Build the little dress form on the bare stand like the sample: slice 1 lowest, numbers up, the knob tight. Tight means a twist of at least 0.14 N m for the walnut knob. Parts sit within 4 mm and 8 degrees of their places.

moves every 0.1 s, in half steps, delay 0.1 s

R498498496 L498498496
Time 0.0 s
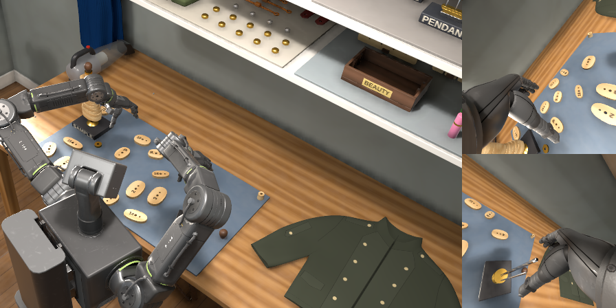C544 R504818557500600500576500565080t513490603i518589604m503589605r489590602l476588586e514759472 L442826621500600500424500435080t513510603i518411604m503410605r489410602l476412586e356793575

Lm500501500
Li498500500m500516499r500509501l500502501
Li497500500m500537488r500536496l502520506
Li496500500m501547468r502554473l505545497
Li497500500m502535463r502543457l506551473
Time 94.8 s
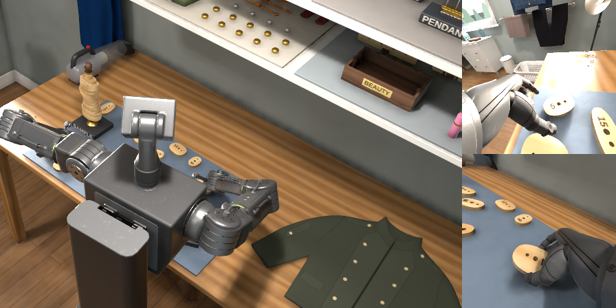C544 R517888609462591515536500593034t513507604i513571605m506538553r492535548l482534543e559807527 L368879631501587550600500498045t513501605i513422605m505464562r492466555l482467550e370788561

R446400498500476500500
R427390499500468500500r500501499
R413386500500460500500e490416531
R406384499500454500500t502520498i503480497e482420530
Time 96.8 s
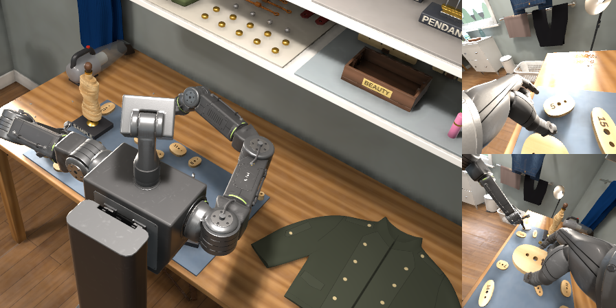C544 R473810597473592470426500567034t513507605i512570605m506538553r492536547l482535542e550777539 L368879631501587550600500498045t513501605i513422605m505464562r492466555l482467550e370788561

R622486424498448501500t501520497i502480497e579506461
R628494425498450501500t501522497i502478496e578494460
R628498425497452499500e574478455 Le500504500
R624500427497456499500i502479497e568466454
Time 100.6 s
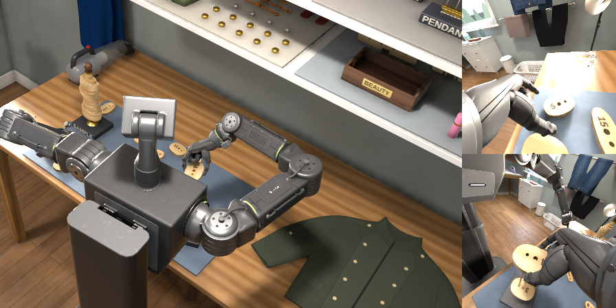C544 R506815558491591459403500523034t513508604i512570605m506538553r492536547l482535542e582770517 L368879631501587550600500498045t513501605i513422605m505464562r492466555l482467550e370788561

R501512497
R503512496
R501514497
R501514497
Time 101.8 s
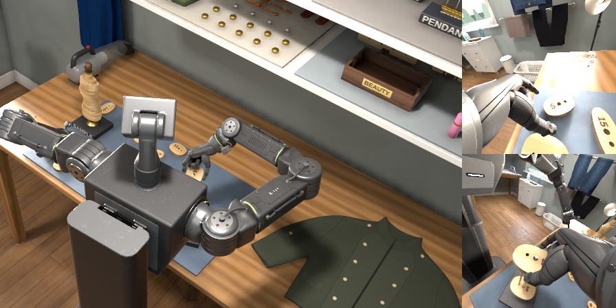C544 R506821558490591460403499522034t513508604i512571605m506538553r492536547l482535542e582773517 L368879631501587550600500498045t513501605i513422605m505464562r492466555l482467550e370788561

hold
hold
R501508497497498499500
R501520497
R501530497
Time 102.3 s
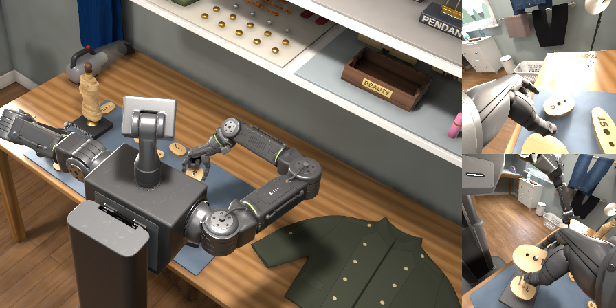C544 R506821558490591459402500522034t513508604i512570605m506538553r492536547l482535542e582773517 L368879631501587550600500498045t513501605i513422605m505464562r492466555l482467550e370788561

R501536497
R501538497e496516505
R500540496500500500500e496514505
R500548496
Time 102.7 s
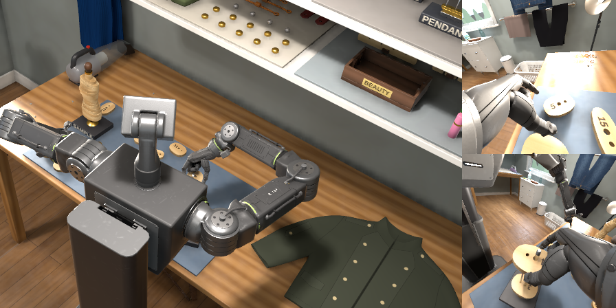C544 R506827558491590458402500522034t513508604i512571605m506538553r492536547l482535542e581776518 L368879631501587550600500498045t513501605i513422605m505464562r492466555l482467550e370788561

R500558496
R501578497
R503596496
R503610496e483560507
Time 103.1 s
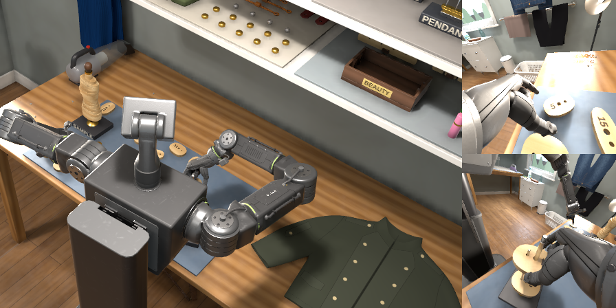C544 R506836558491590458402500522034t513508604i512570605m506538553r492536547l482535542e581780518 L368879631501587550600500498045t513501605i513422605m505464562r492466555l482467550e370788561

R502614495e481560506
R500608496e480556504
R500598496e480554504
R503582496
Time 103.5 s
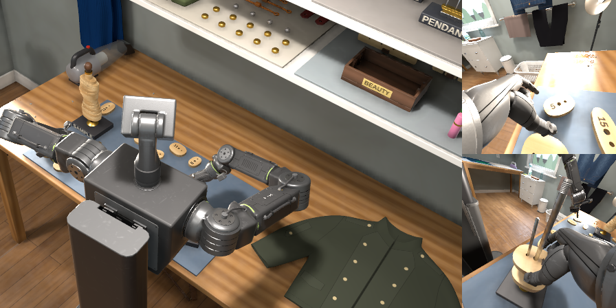C544 R506854558490590458402500522034t513508604i512571605m506538553r492536547l482535542e578790519 L368879631501587550600500498045t513501605i513422605m505464562r492466555l482467550e370788561

R503566496
R503548496
R500534496t500513499i502487499
R501520497t500504500i501495500
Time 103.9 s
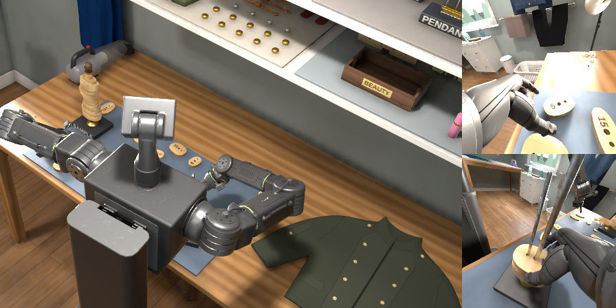C544 R506864558490590458402500522034t513508604i512571605m506538553r492536547l482535542e576797519 L368879631501587550600500498045t513501605i513422605m505464562r492466555l482467550e370788561

Rt500499500i500501500
Rt500499500
Rt500498500i499501500
R501500497t501498500i500502500
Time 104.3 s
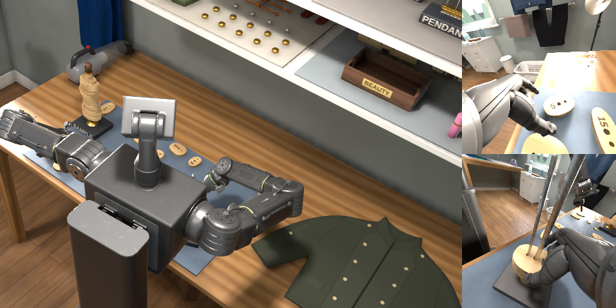C544 R506866558491590458402500522037t513506604i512573605m506538553r492536547l482535542e575798519 L368879631501587550600500498045t513501605i513422605m505464562r492466555l482467550e370788561

Rt500494500i500505500m500500501r500499501l500500501
Rt500495500i501505500m500499505l500499503
Ri501503500r500500504l501497504
Rt500499500m500500505r500499503l500499503
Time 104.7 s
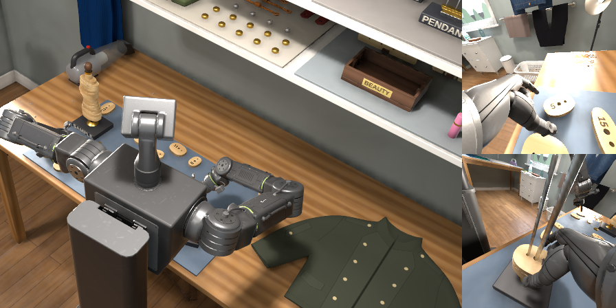C544 R506866558491590458402500522044t513501604i512578605m506537556r492535548l481534544e575798519 L368879631501587550600500498045t513501605i513422605m505464562r492466555l482467550e370788561

Rt500501500m500500505r500499506l500500502
Rl500500501
Rl500500501
Rm500500501r500500502l500500501
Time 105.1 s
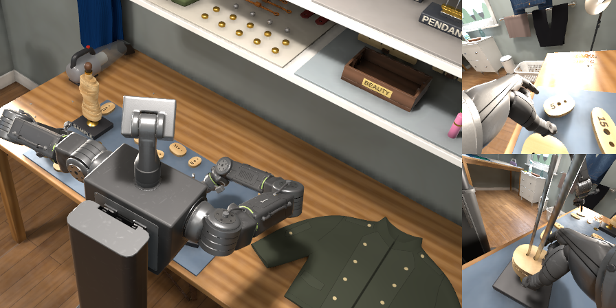C544 R506866558491590458402500522044t513501604i513578605m506537561r492534554l482533547e575798519 L368879631501587550600500498045t513501605i513422605m505464562r492466555l482467550e370788561

Rl501500501
Rl501500503
Rl500500501
R502498499l500500501
R504492507l500500501
R507484521
R517468539
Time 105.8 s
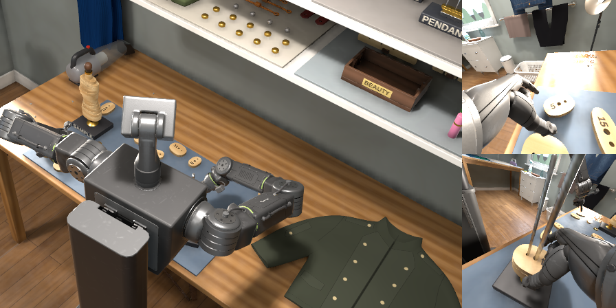C544 R506866558491590458402500522043t513501604i513578605m506537562r492534555l482533549e575798519 L368879631501587550600500498045t513501605i513422605m505464562r492466555l482467550e370788561

R530456550
R559456525e516472496
R585464485t500502500i500498500e545472466
R595480436t499500500i500499500e571476434
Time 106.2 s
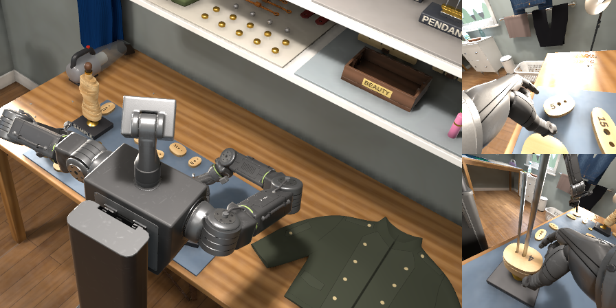C544 R510861564491590458402500522043t513501604i513578605m506537562r492534555l482533550e574796521 L367879631501587550600500498045t513501605i513422605m505464562r492466555l482467550e370788561

R589498401e581482410
R570514377e575490404
R548528367e565498403
R531534365e555502404
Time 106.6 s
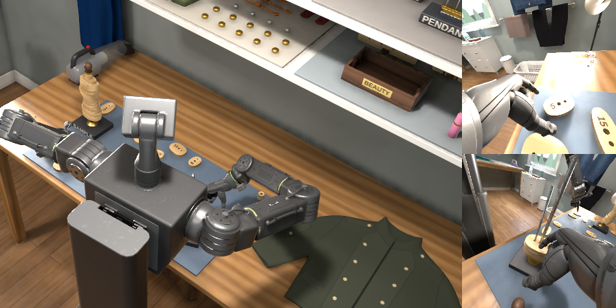C544 R524859553491591459402500522043t512501604i513577605m506537562r492534555l482533550e586792509 L368879631501586550600500498045t513501605i513422605m505464562r492466555l482467550e370788561

R518538367e544506410
R513536381e534508420
R508532398e525506434
R507524421
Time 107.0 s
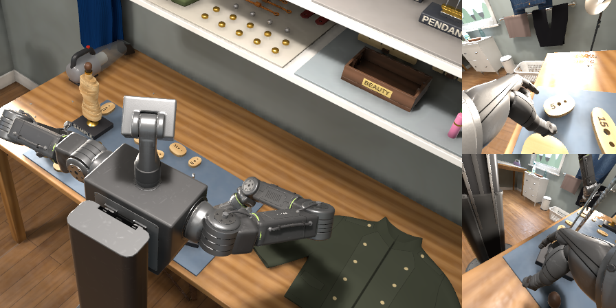C544 R528865533491591459402500522043t512501604i513577605m506537562r492534555l482533550e593793494 L368879631501587550600500498045t513501605i513422605m505464562r492466555l482467550e370788561

R503516443
R501510465
hold
hold
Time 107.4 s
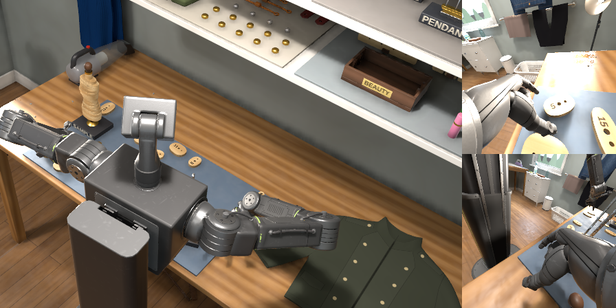C544 R529868523491590458402500522043t512501604i513577605m506537562r492534555l482533550e596793487 L368879631501587550600500498045t513501605i513422605m505464562r492466555l482467550e370788561

hold
hold
L498502505
L494506515500502500500
L490516531500504500500
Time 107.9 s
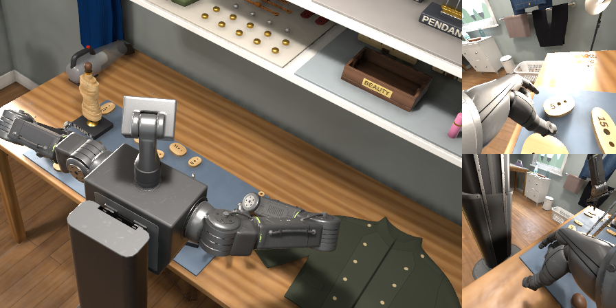C544 R529868522491590458402500522043t512501604i513577605m506537562r492534555l482533550e596794487 L368879631501587550600500498045t513501605i513422605m505464562r492466555l482467550e370789561

L485524543501506502500
L485534547
L486538544
L490540533
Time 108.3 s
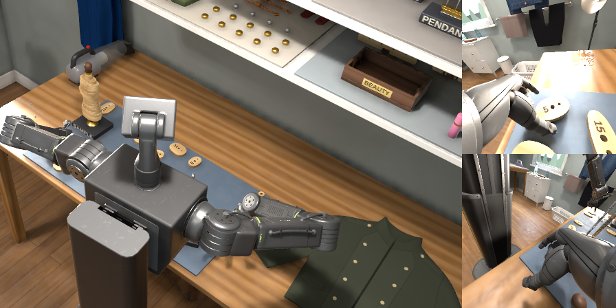C544 R529868522491590458402500522043t512501604i513577605m506537562r492534555l482533550e596794487 L366883637502587550600500496045t513501605i513422605m505464562r492466555l482467550e372795561

L494538519
L498532508
L500524500
hold
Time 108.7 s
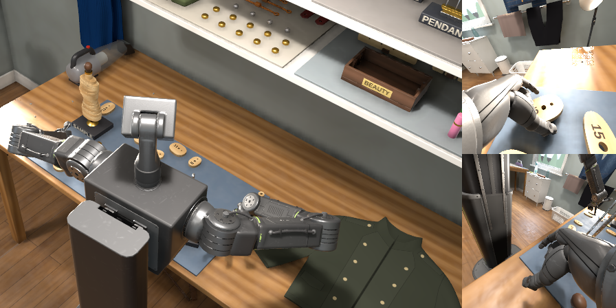C544 R529868522491590458402500522043t512501604i513577605m506537562r492534555l482533550e596794487 L364889641502587550600500496045t513501605i513422605m505464562r492466555l482467550e376803562

hold
hold
L501500497t499498500i499503500
Lt499492500i500509500
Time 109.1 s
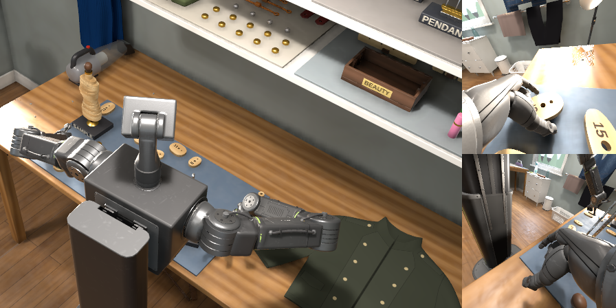C544 R529868522491590458402500522043t512501604i513577605m506537562r492534555l482533550e596794487 L364891641502586550600501495045t514500605i513422605m505464562r492466555l482467550e377805562

Lt499489500i500511500
L499500498500500500500t499489500i500505500
L499500498t499491500i500505500
Li500509500m500500499l500500499
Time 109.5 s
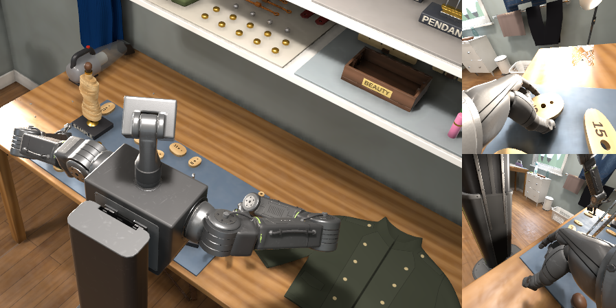C544 R529868522491590458402500522043t512501604i513577605m506537562r492534555l482533550e596794487 L364891641502586550600500495034t514494605i513430605m505464562r492466555l482467550e377805562

Lt500485499i502517498m500500497r500500497l500500498
Lt500478497i502524495l501500498
Li502522496m500500497l501500498
Lt500476496i502523495m500500497r500500498l501499498
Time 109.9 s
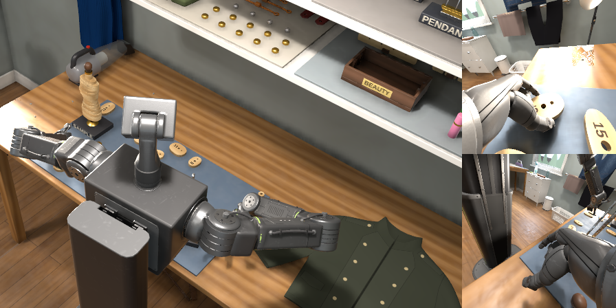C544 R529868522491590458402500522043t512501604i513577605m506537562r492534555l482533550e596794487 L364891641502586550600500495031t514492605i513433605m505464559r492466553l482467548e377805562

Lr500500498
Lm500500497r500500498l500500498
Lr500500498l500500498
hold
Lt500477496m500500498r500500498l500500498
L501498497
L502482499t500479497i502521496m500499498r500499498l500499499
L506464499500502500500t500480497i502519496l500499499
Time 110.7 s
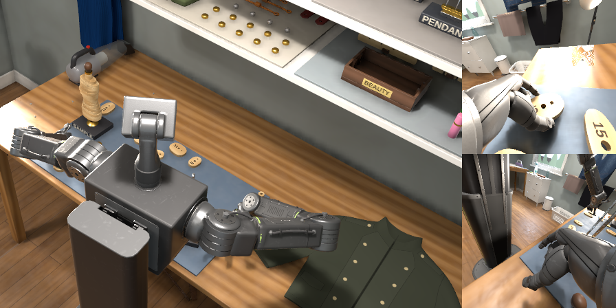C544 R529868522491590458402500522043t512501604i513577605m506537562r492534555l482533550e596794487 L364891641502586550600500495031t514492605i513433605m505463554r492466549l482467544e377805562

L530446504500512500500t501482498i502518497
L559436509500522500500t501483498i501517497r499499499l500499499
L591442516500536500500t501484498
L612450521500544500500i501516497r500499499
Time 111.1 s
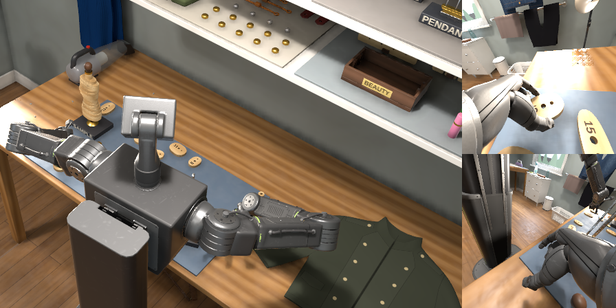C544 R528868522491590458402500522043t512501604i513577605m506537562r492534555l482533550e596794487 L368884642504587550600500491031t513492605i513433605m505462553r492465547l482465543e374800562

L620462523500550500500r500499500
L620468523500552500500i502515498
L618472524502554499500
L614476522502554499500
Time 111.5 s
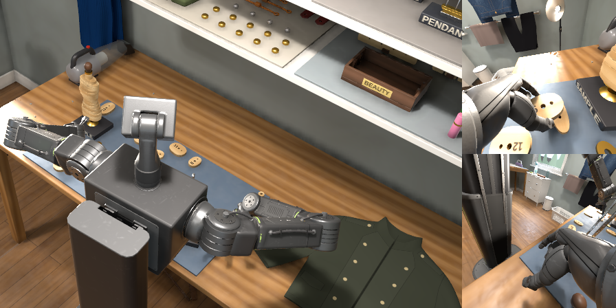C544 R529868522491590458402500522043t512501604i513577605m506537562r492534555l482533550e596794487 L385878646516587547595501467032t513492604i512433605m505462553r492464547l482465542e373797562

L610476517502554499500t501482498i502517497
L607476512500554500500t501481498i502518497
L604474502500554500500
L601470497500554500500
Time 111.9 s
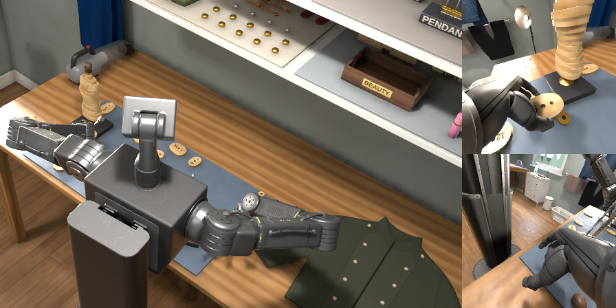C544 R529868522491590458402500522043t512501604i513577605m506537562r492534555l482533550e596794487 L403875649528587541582501442031t513492604i513433605m505462553r491464547l482465543e374797563

L596468488502554499500
L592464481502554499500
L589462474501554497500
L586460469499554498500
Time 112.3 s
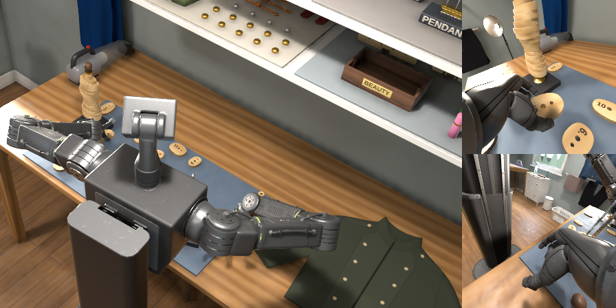C544 R529868522491590458402500522043t512501604i513577605m506537562r492534555l482533550e596794487 L419870647538587531562501421031t513492604i513433605m505462553r491464547l482465543e374796564

L583460464499554498500
L578460460500554500500
L574460457500554500500
L573460453500554500500
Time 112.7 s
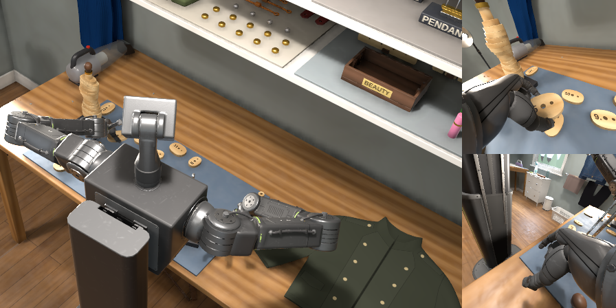C544 R529868522491590458402500522043t512501604i513577605m506537562r492534555l482533550e596794487 L432865642546587519537501407031t513492604i513433605m505462553r491464547l482465543e373792564

L569458451500554500500
L568458449499554498500
L565458448499554498500
L564456447499554498500
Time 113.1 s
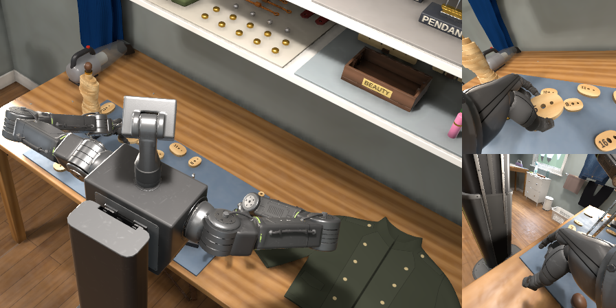C544 R529868522491590458402500522043t512501604i513577605m506537562r492534555l482533550e596794487 L443859635549587505509501400031t513492604i513433605m505462553r491464547l482465543e372788564

L562456443501554497500
L561456441499554498500
L559456441500552500500
L560456440500554500500
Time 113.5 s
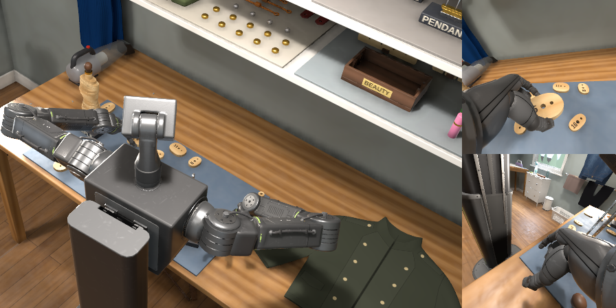C544 R529868522491590458402500522043t512501604i513577605m506537562r492534555l482533550e596794487 L453852626549587491481501402031t513492604i513433605m505462553r491464547l482465543e372785565

L559456438500554500500
L558456436499554498500
L558456434499554498500
L557454433499554498500t502482498
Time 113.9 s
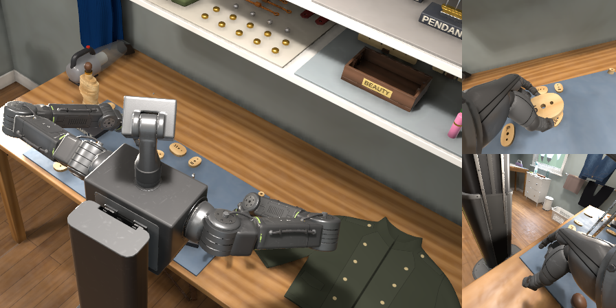C544 R529868522491590458402500522043t512501604i513577605m506537562r492534555l482533550e596794487 L462846617544587478454501411031t513492604i513433605m505462553r491464547l482465543e373785565

L556452431499554498500
L557454430497554499500e518514520
L556452428497554499500
L558452427498554501500
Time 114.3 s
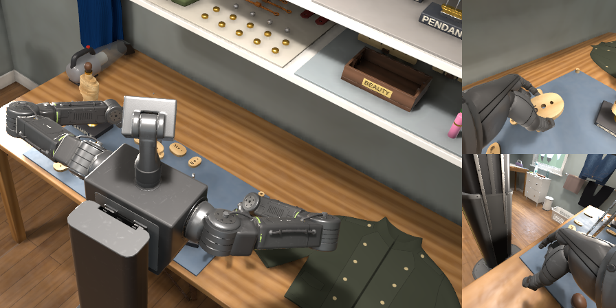C544 R529868522491590458402500522043t512501604i513577605m506537562r492534555l482533550e596794487 L470839607536587467431501427031t514492605i513433605m505462553r491464547l482465543e374786567

L559452424500554500500
L559452424500554500500
L561450423500554500500
L561450421499554498500
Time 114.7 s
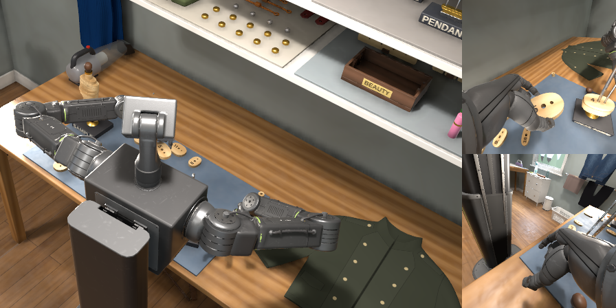C544 R529868522491590458402500522043t512501604i513577605m506537562r492534555l482533550e596794487 L479832595525587458414500450031t514492605i513433605m505462553r491464547l482465543e379790572

L562450418497554499500
L564448417498554501500
L567446413500554500500
L571446409500554500500
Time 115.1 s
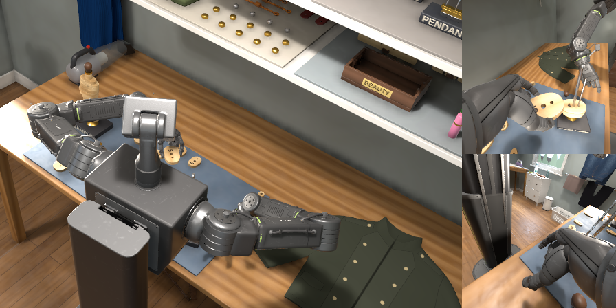C544 R529868522491590458402500522043t512501604i513577605m506537562r492534555l482533550e596794487 L488825583512587452403500476031t514492605i513433605m505462553r491464547l482465543e389795578

L573446405500552500500e611516553
L574448402500550500500e617500552
L570456407500546500500e610486547
L563470415500538500500e596478538
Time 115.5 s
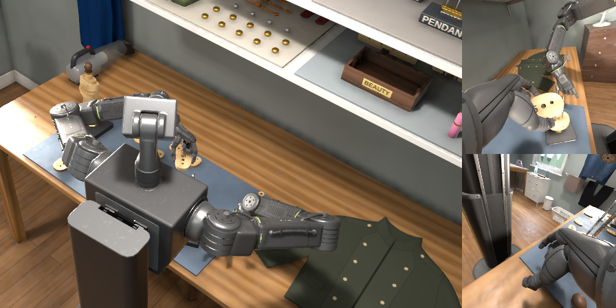C544 R529868522491590458402500522043t512501604i513577605m506537562r492534555l482533550e596794487 L498816569498587450400500505031t514492605i513433605m505462553r491464547l482465543e405798586

L543492438500526500500e566478525
L528510460e539488513
L512516480499506498500e516496505
hold
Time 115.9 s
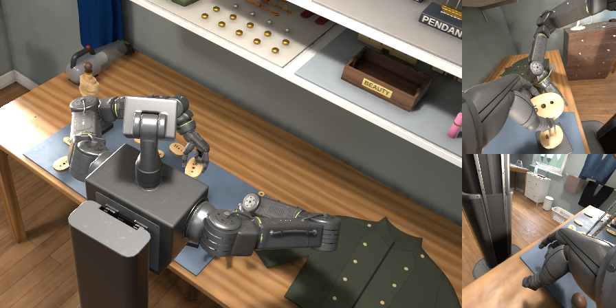C544 R529868522491590458402500522043t512501604i513577605m506537562r492534555l482533550e596794487 L506814558489587452402499522031t514492605i513433605m505462553r491464547l482465543e417795591

hold
hold
hold
L499500498
L498502501
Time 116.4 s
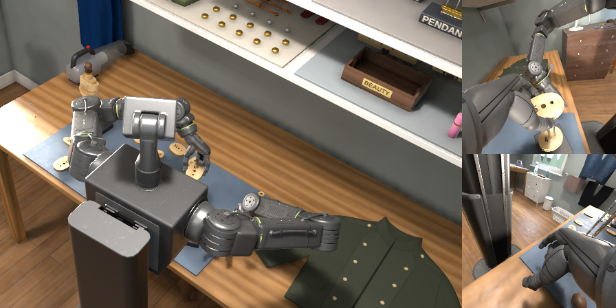C544 R529868522491590458402500522043t512501604i513577605m506537562r492534555l482533550e596794487 L507815557489587451403500523031t514492605i513433605m505462553r491464547l482465543e418795591

L495506503
L495510503
L496512502
L498514501
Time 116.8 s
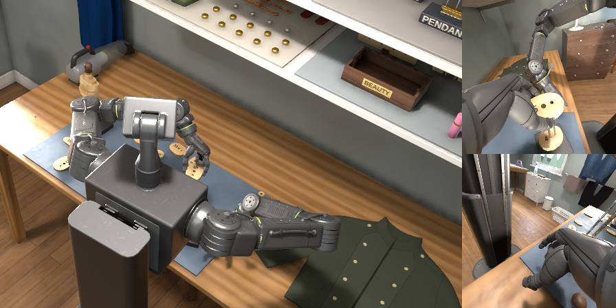C544 R529868522491590458402500522043t512501604i513577605m506537562r492534555l482533550e596794487 L507816558489587451403500522031t514492605i513433605m505462553r491464547l482465543e417796591

L499514498
L499514498t500481498
L499514498
L499514498
